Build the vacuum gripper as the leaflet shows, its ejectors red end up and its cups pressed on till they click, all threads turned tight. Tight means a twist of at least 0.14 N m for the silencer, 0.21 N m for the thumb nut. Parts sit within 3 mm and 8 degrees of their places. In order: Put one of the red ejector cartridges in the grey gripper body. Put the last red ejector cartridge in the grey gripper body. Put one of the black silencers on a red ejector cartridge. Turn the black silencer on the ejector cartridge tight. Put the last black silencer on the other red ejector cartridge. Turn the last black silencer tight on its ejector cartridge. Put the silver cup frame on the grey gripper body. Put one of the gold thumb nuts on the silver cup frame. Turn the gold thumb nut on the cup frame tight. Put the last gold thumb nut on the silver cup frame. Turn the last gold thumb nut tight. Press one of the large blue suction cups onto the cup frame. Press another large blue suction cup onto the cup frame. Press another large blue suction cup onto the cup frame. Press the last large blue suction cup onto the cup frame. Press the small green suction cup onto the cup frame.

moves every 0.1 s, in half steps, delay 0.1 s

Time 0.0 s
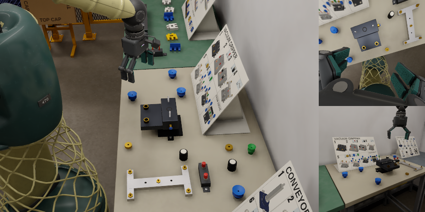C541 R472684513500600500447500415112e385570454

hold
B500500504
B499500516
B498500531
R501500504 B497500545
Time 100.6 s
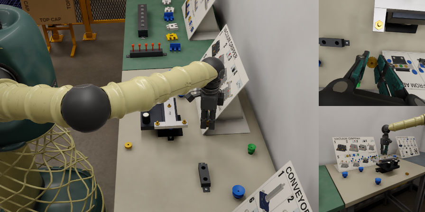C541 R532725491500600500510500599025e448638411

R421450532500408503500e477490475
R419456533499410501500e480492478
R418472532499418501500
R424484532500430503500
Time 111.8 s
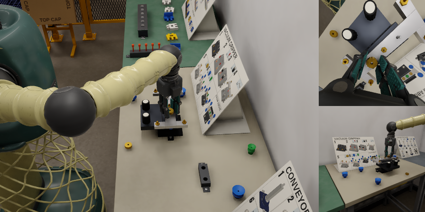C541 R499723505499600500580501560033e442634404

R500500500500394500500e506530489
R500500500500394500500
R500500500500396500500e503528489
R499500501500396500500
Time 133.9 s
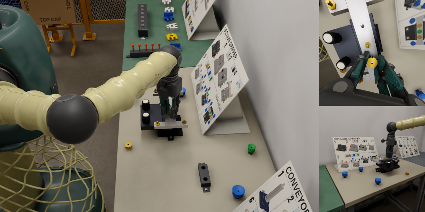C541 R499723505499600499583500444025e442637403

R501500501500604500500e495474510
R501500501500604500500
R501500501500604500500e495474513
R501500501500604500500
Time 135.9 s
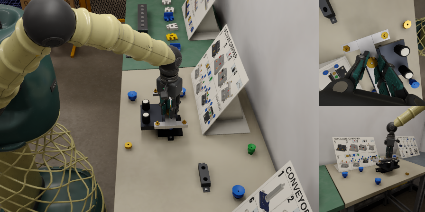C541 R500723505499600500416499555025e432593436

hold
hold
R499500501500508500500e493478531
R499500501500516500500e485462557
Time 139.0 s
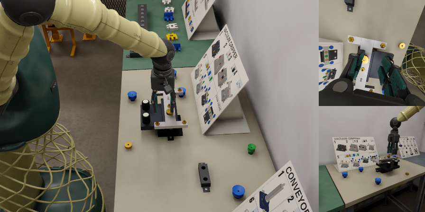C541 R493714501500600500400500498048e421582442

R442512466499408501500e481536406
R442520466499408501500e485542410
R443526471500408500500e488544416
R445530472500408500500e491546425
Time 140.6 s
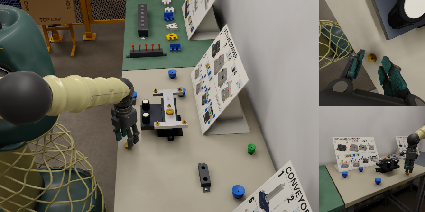C541 R458743488499600500578500437048e422617396

R500510500500500500500
R499506501
hold
R501500501
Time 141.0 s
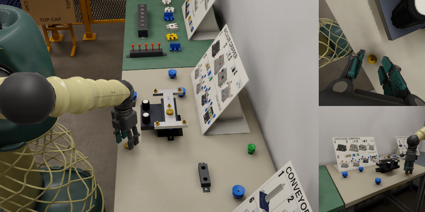C541 R458745488499600500578500438048e423617397

R501500501
hold
hold
R500502500
R500512500
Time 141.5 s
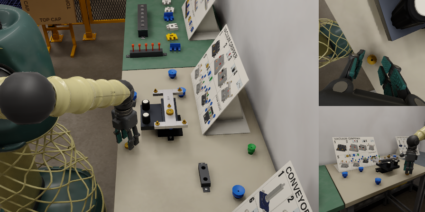C541 R458745488499600500578500438048e424617397

R501524501e516516499
R501524501
R500518500
R500508500
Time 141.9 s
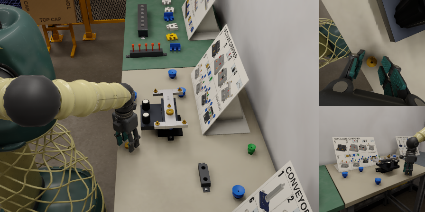C541 R459749488499600500578500438048e426620397

hold
R500500500
R500500500500500500460
R499500501500500500460
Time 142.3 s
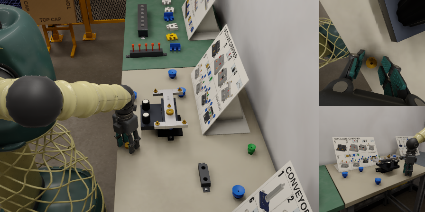C541 R459750488499600500578500438048e427620398

R499500501500500500460
R500500500500500500471
hold
hold
hold
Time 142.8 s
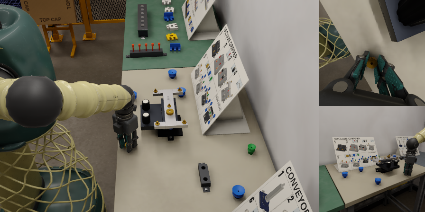C541 R459750488499600500578500438025e427620398

hold
R499490501
R499480501500496500500
R501470501500478500500
R501464501500454500500e481498485
R504454504500430500500e478500479
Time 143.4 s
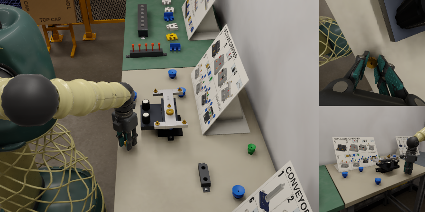C541 R459747488500600500582500443025e424619397

R507446507500416500500e478500482
R512436513500410500500e482498486
R518432519500406500500e488498492
R526436525500406500500e500498503
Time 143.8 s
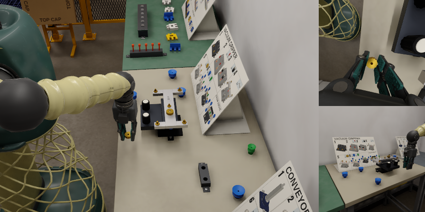C541 R460735489500600500600500498025e420618393

R533442533500406500500e512502510
R539448540500406500500e526506520
R543454544500408500500e534508526
R546462547500408500500e541510530
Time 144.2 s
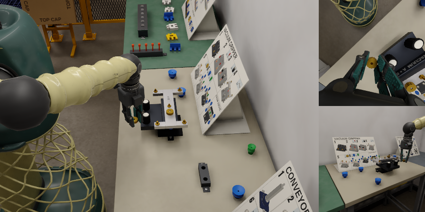C541 R467722496499600500577501564025e422618395

R546468550500406500500e545512535
R549472553501406499500e547516536
R550476552501408499500e547520536
R551482553501408499500e549524539
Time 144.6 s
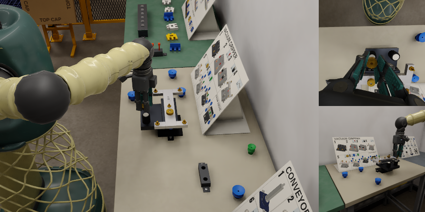C541 R477715506499600500518501598025e431621402

R550486555501406499500e551526540
R550492555499406499500e552526545
R550500552500408497500e549530542
R545508546501416499500e544534536
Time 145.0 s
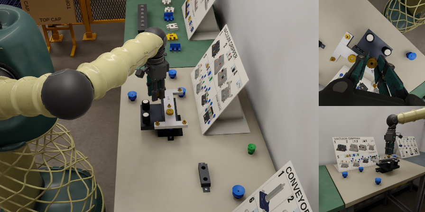C541 R488712518499600499451500587025e443626411

R537512537500428500500e537534528
R523512522500452500500e523522519
R512510513501474499500
R505508512501484499500e514530501
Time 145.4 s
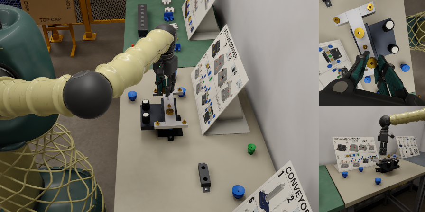C541 R497714525499600499414499551025e451632418

R502508511500486500500e529582490
R507510505500488500500e535622482
R510512499500492500500e526606484
R504514499e516568494
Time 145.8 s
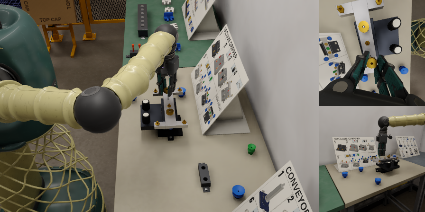C541 R498716527499600500409499541025e456647416

R500510503e508532500
R498508504e504514502
R501504501
R500502500
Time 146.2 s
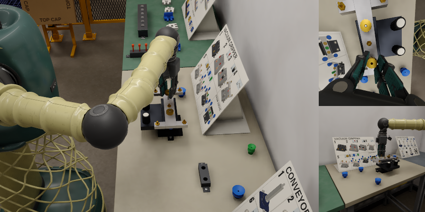C541 R499718527499600499408500540025e458657415

hold
R499500501
hold
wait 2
R500502500
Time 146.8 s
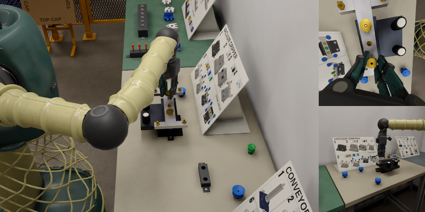C541 R499719527499600500408500540025e458657415

R499506499
R499508499
R499508501
R499508501
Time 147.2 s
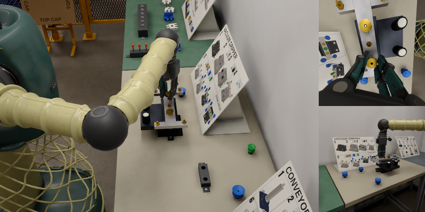C541 R499720527499600500408500540025e458658415

R499508501
R500510500
R500510500
R500508500
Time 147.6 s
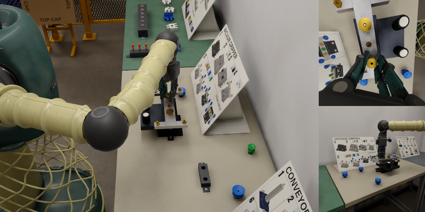C541 R498722527499600499408499540025e458658415

R499508501
hold
R500500500
hold
hold
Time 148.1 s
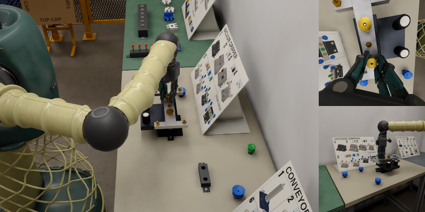C541 R498722527499600499408500540025e458658415

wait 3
R499500501500544500500
R499500501500588500500e498484504
R499500501500604500500e497486500
R500500500500604500500e497484503
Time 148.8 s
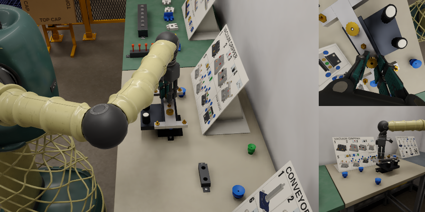C541 R498722527499600499432500574025e458656415

R500500500500606500500e496480501
R500500500500606500500e496480501
R500500500500606500500e496480501
R500500500500606500500
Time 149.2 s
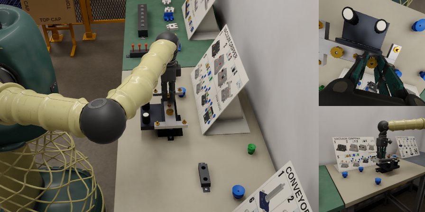C541 R498723527499600500504500600025e457652416

R500500500500606500500e496478504
R500500500500604500500
R500500500500604500500e496480504
R500500500500606500500
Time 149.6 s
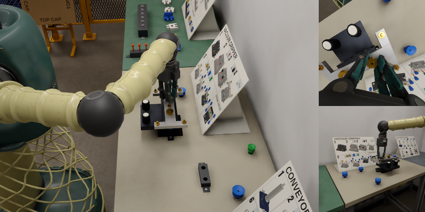C541 R498723527499600500574501568025e456647417

R500500500500606500500e494476505
R500500500500606500500e494478503
R500500500500606500500
R499500499500606500500e494472508
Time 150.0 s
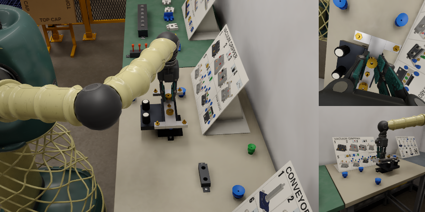C541 R499723527499600500600501495025e455642418

R499500499500606500500
R499500499500606500500e493472510
R499500499500604500500e493472510
R499500499500604500500e492470512
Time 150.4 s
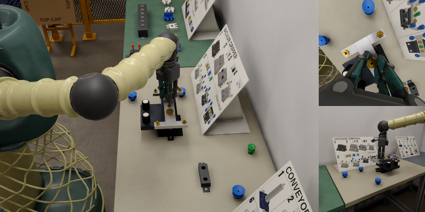C541 R499723527500600500567500426025e453636420

R499500499499606501500e492466515
R499500499499606501500e492466515
R497500500500606500500e491464517
R497500500500606500500e489464518
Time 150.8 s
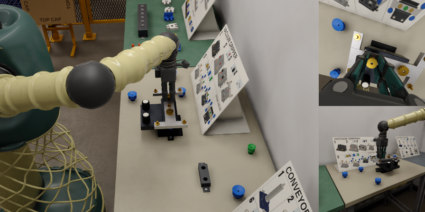C541 R499723527500600500495500400025e452629423

R497500500500606500500
R497500500500604500500e488460522
R499500501500606500500
R500500500501610501500e486458526
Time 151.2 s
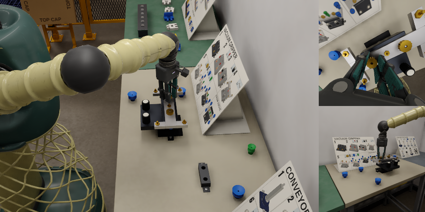C541 R499723527500600500425500433025e449621427

R499500501501610501500e485458528
R499500501500610500500e484456533
R500500500499598501500
R499498501499572501500
